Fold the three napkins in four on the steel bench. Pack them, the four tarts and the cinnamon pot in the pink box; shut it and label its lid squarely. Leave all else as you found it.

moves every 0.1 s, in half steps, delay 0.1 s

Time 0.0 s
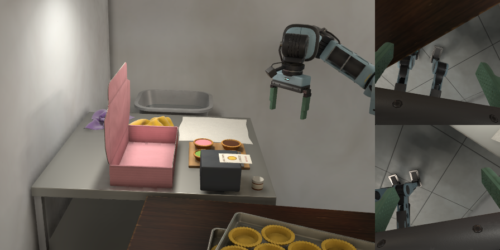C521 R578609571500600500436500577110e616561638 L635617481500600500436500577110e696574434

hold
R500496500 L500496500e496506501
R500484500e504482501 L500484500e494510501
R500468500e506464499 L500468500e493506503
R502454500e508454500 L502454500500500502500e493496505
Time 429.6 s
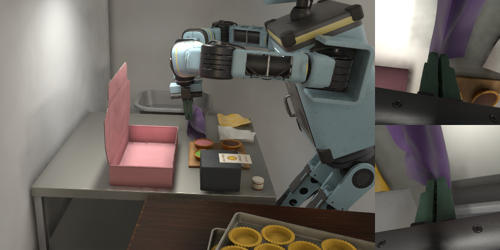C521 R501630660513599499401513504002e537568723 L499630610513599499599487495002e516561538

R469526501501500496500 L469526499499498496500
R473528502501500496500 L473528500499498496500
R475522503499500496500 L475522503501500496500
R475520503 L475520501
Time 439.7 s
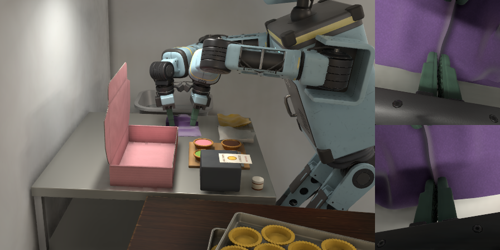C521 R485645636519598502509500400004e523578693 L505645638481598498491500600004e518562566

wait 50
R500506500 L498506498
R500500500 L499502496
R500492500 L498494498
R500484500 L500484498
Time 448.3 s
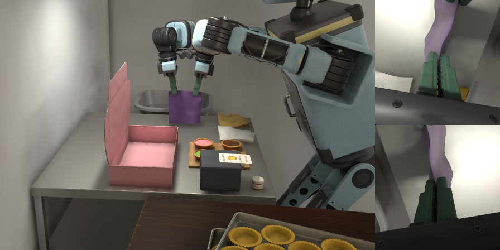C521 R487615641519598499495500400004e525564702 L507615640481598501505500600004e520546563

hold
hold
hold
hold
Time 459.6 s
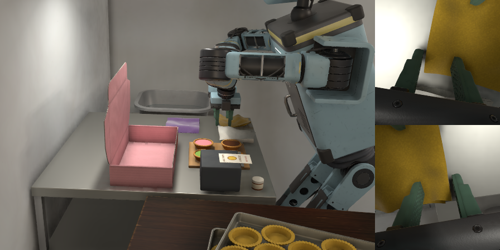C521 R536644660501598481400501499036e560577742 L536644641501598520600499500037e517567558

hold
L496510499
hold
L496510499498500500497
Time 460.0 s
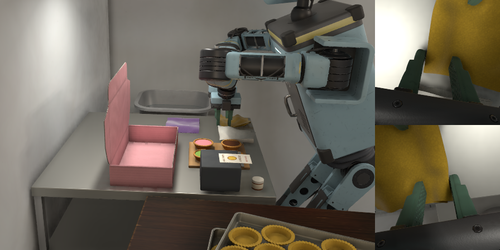C521 R536644660501598481400501499033e560577742 L536644641500598520600500500033e516567558

L496510499498500500509
R496512501500502502495 L496510499500500502497
L496510499
hold
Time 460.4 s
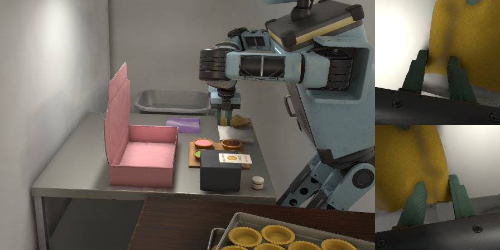C521 R536644660502598481400502500028e560577742 L536644641501598519600499500028e517567558

hold
R496512501500500502496 L494510499500498502496
hold
R498512502502500502495 L496510499500500502496
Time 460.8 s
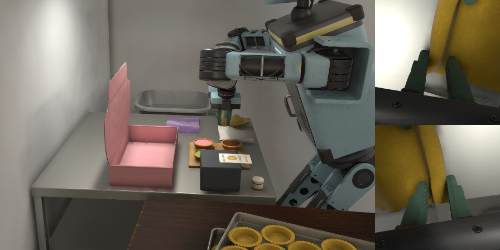C521 R536644660502598481400502500025e560577742 L536644641501598520600499501024e517567558

hold
R498512502500500502495 L496510499498500502496
hold
R500512502500500502494 L496510499500500500495
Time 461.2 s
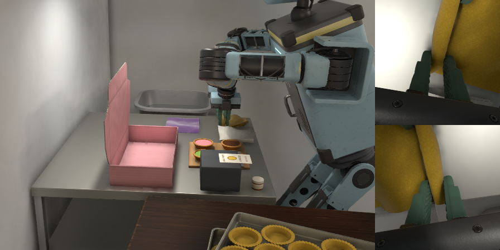C521 R536644660501598481400501500018e559577742 L536644641500598519600500500017e517567559

hold
R498512502500500500495 L498510498500500500495
hold
L498510500498500502495
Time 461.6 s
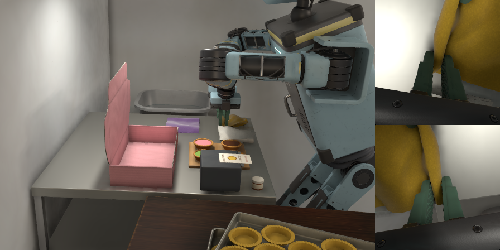C521 R536644660501598481400501500014e560577742 L536644641501598520600499500012e516567558

R500512502500500502490
L500510500500500500500
R500512502500500500495
R498512502500500500494
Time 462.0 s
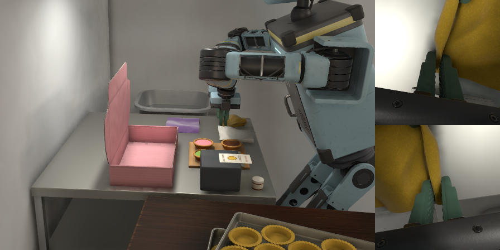C521 R536644660500598481400500500013e560577742 L536644641500598519600500500007e517567558

R500512502500500500494
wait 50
R500506502 L500504498
R498500502 L500498498
R498490500 L498486500
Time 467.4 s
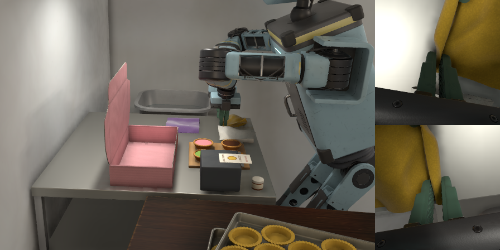C521 R536644660501598480400500499012e560577742 L536644641500598519600500500006e516567558

R500478500 L498476498e500478498
R500470498 L498470498500500500495
R498466498 L498468498
R499464496 L499464496
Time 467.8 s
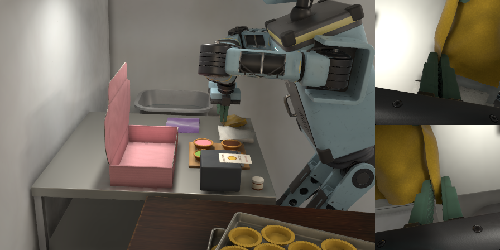C521 R535639659500598481400500500012e560575742 L535639640500598519600500500002e516564558

R497458493 L497458493
R496452489e485472493 L496452489
R495446487500502500500 L495446487
R493444484 L493446484500502500500
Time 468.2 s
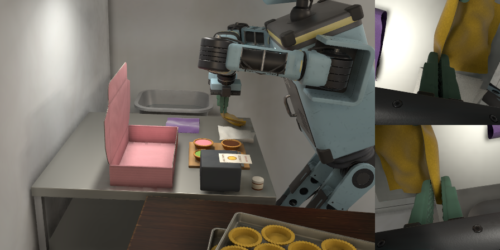C521 R535629658500598481400500500012e558571742 L535629638500598519600500500002e516559555

R492446482 L490446481e503464476
R493454478 L490452479
R491460476500502500500 L489458477500502500500
R486466470 L486468470
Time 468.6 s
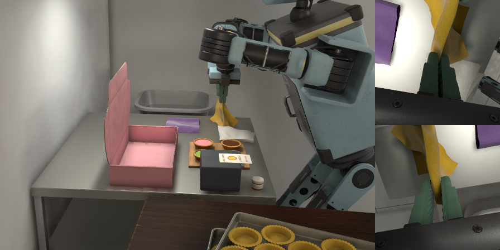C521 R533618654500598481400500501012e554565739 L532618634500598519600500499002e517552549

R481472463502502500500 L483474464500502500500
R476476452502502502500 L478474452500502502500
R474476443 L470474442
R469478436501502504500e448478439 L467478435502502502500e512488429
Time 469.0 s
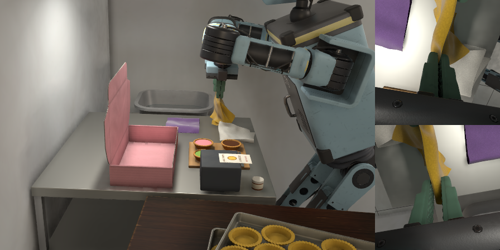C521 R528612645499598481400499502012e545562732 L528612625499598519600501498002e517549540

R466480431e448476431 L466482431502502502500
R465482427501502504500 L464484429501502504500
R467486427 L464486429
R468488432499502504500 L466488431500502502500
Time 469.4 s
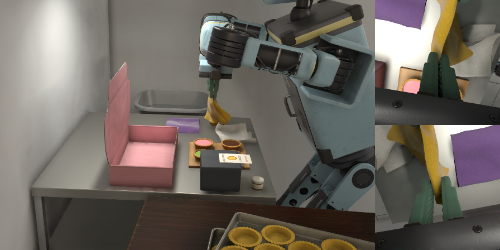C521 R520607628496598483400497504012e531557714 L519607609497598521600504496002e522548520

R469494436499502504500 L469494436500502502500
R471498438 L473498439501502504500
R473500439502500502500 L473500439e529502441
R473502437501500504500 L473502439502500502500
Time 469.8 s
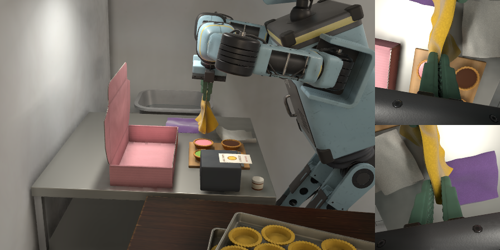C521 R514606614494598484400495505012e525556700 L513606595495598521600506495002e527549506

R473502437501500504500 L473502437502500502500
R473504437502500502500 L473506435502500502500
R471500434502500502500 L471500434
R473502435502500502500 L473502437502500502500
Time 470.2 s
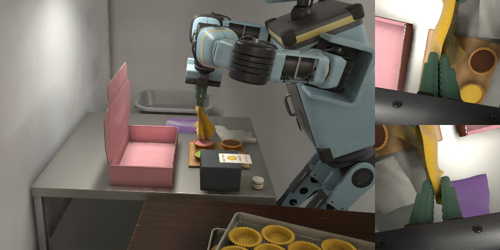C521 R507607600492599485400493504011e521556685 L506607581494597523600508495002e534552495

R476502440e493492437 L474502439502500502500
R478502444501500504500 L476502443502500502500e533506462
R479502448 L479502448502500502500
R481500455 L483500457
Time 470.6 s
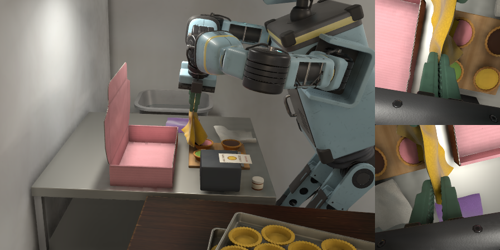C521 R503607589490599486401491504011e520555674 L502607570492597524599509495002e540554488

R484502462 L486502462500500502500
R488502473500500502500 L488502471
R492502480 L492502480
L496502491
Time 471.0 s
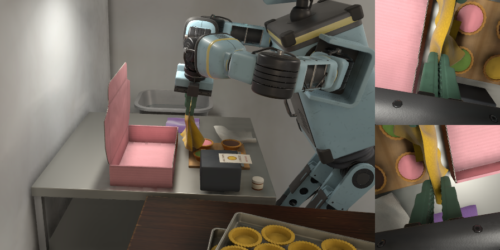C521 R500608582489598486401490505011e520555665 L499608562491597524599510495002e544556483

hold
hold
hold
L500500500502500500500
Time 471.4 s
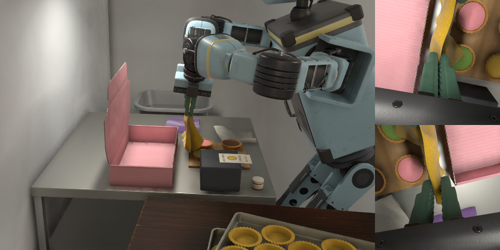C521 R499608581489598486401490505011e520556664 L498608562491597524599510495002e545556483

hold
hold
hold
hold
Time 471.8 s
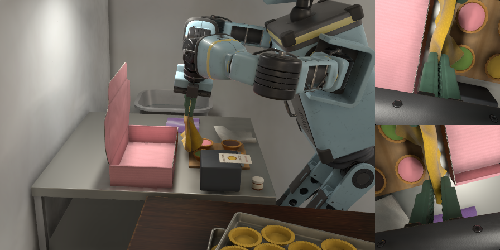C521 R499608581489598486401490504011e520556664 L498608562491596525599511495002e545556483

hold
R490502500 L490500500
R480502500502500502500 L480502500500500502500
R471506500 L471506500499500504500
R467506501501500504500 L467508501501500504500
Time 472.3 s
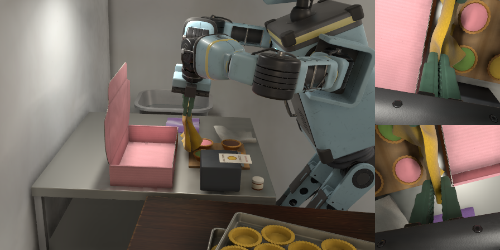C521 R496608581488598487401489504011e520556663 L495608562490596525599511495002e544556484

R463508502501500506500 L461508500501500506500
R459510501499500506500 L459508501
R459512501499502506500 L461510502501500506500e487496513
R461512502501502506500 L461512502500500508500e490500510
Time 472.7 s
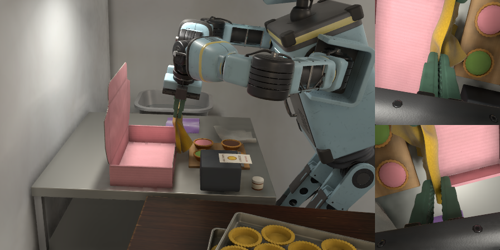C521 R489610581485598487401486504011e520557662 L488610562487596525599514495002e541557486

R465514501500500508500 L463514500500500508500e487502513
R465518501500500508500 L465518501501500506500e487508512
R463522502500500508500 L465520501500500508500
R465526502500500508500 L465526501500500508500
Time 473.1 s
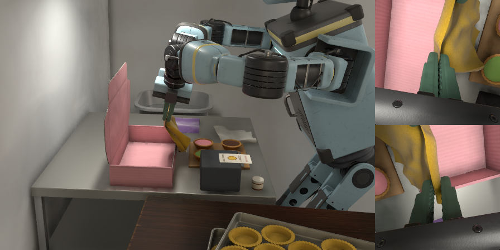C521 R481613581480597487402481505011e520559660 L480613562483595525598519495002e539558488

R467524501500500508500e502506492 L465526501500500508500
R467526501500500508500 L467526501500498508500
R469526501500500508500 L467524501500498510500
R471528502500500508500 L469526501500500510500
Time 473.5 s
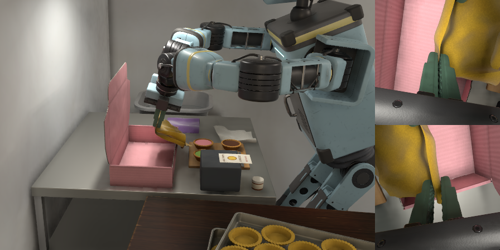C521 R473618582474596487403475505011e521561658 L473618563477594525597525495002e537560490

R469522501500500510500 L471524502500500510500
R471524500500500508500 L473524500500500508500
R475524501500500508500 L473524500500500508500
R477524501501500506500 L475524501501500506500
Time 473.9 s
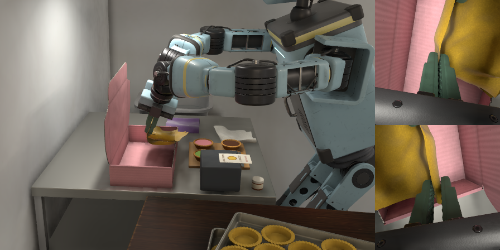C521 R466625582468594488405468505011e521566656 L466625563470592525595532495002e534564493

R479524502501500506500 L480524500501500506500
R484526500 L484526500501500506500
R484526500499500504500 L484526500
R485524501499500504500 L485524501499500504500
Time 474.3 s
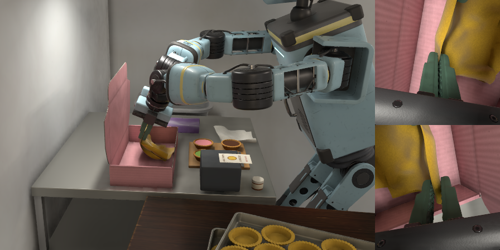C521 R463629582465593488406465505011e521568655 L462629563467591526593536495002e534567494

R487524501501500504500 L485522501
R488520499 L488522499
R490520500 L490520500
R489520502 L490518500
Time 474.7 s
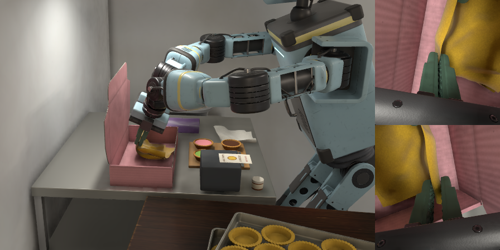C521 R460634582462592488407463505011e522572653 L459634563465590526593537495002e532570496

R489518502 L489518502
R492516500 L492518500
R492516500 L492516500e497502505
R494514499 L492512500e497500505
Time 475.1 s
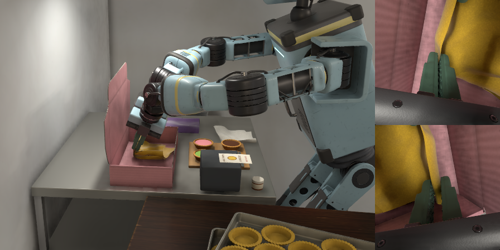C521 R457639583462592488407463505011e523575650 L456639563465590526593537495002e531572498

R494510501 L494508501e497502503
R496506501 L498506502e500502502
L498504500
hold
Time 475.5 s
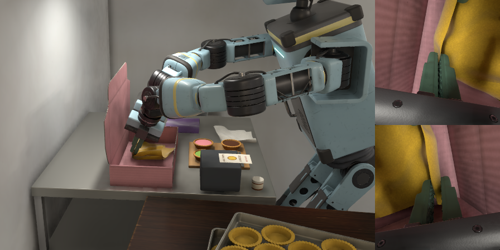C521 R456641583462592488407463505011e523576649 L455640564465590526593537495002e530572499

hold
hold
R500500500500500500505 L500500498500500500510
L500500500500500500507
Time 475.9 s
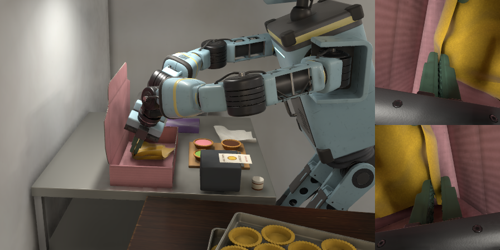C521 R456641583462592488407463505012e523576649 L455641563465590526593537495002e530572499

R498500500 L498502500
L498500502500500500497
hold
L500500500500500500506
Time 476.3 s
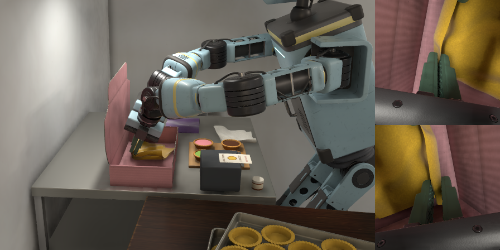C521 R456641583462592488407463505012e523576649 L455641563465590526593537495003e530572499

hold
hold
R500502500500500500510 L500500500500500500508
R500502500500500500504
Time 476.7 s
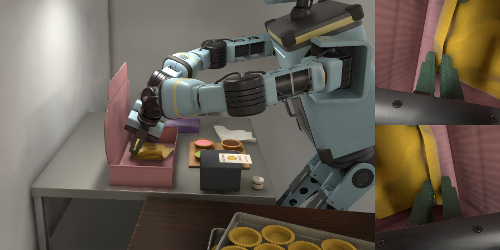C521 R456641583462592488407463505012e523576649 L455641563465590526593537495014e530572499

R498502500500500500508 L498500500500500500508
R498500500
hold
hold
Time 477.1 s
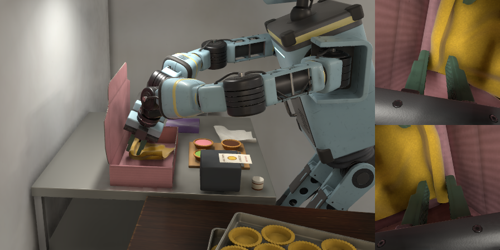C521 R456641583462592488407463505024e523576649 L455641563465590526593537495024e530572499

hold
R500496500 L500496500
R500490500 L500490500500500500503
R500482500500500500503 L500484500
R500478500 L500478500
R504472501498500498500e494478507 L504470501500500498500
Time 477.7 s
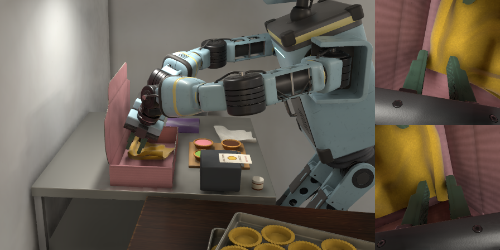C521 R456638583462592488407462505027e523575649 L455638563465590526593537495027e530571498

R512466501499500496500 L512466501499500496500
R520458500499498494500 L522460501497500493500
R529450498498498489503 L529452498498498491503
R533446499499500487500 L535446498496498489500e506464491
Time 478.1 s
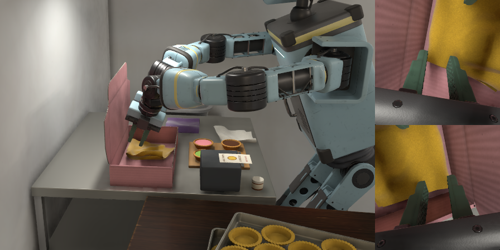C521 R459630583466593487406466504030e522569653 L458630563468592525594534495027e532567496

R537446500499500487500 L537446498495500487500
R537448498499500487500 L537448500495500487500
R535454498499500487500 L535454499497498487500
R527464498498500489500 L527462500498498489500
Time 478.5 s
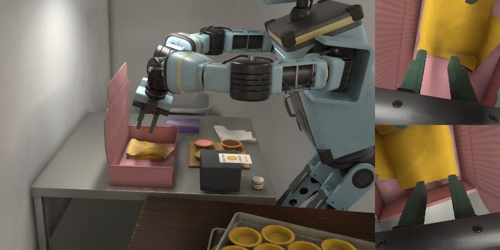C521 R466620582473595486404474505030e521564655 L465620563475594522596526495030e532561495

R520474500500500492503e501482506 L520474500497500493503
R510486500e502486502 L510486500499500496500
hold
hold
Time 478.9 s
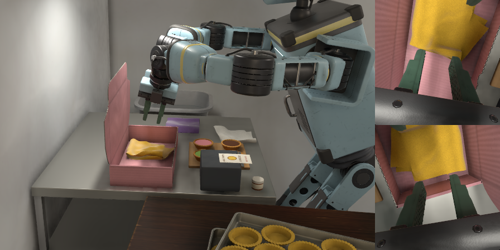C521 R470614582479597486402479505033e521561656 L470614563481596520598521496033e533558495

hold
hold
hold
R506500511498500498500 L505504503495502493493
R510500527497500493500 L510510508491504484488
